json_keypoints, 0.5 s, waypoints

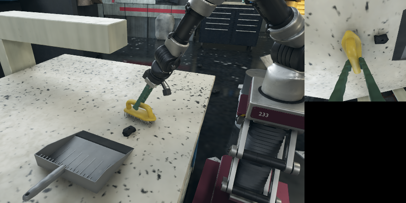R 252 -535 854, -6 -48 -88, 99 -14 1, 23. Camera 952 -159 1309, -80 -36 -48, -42 91 2
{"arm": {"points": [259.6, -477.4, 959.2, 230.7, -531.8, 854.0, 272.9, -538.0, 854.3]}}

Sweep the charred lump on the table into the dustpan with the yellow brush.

{"arm": {"points": [264.5, -470.5, 969.8, 243.7, -525.6, 864.7, 263.5, -529.6, 864.8]}}
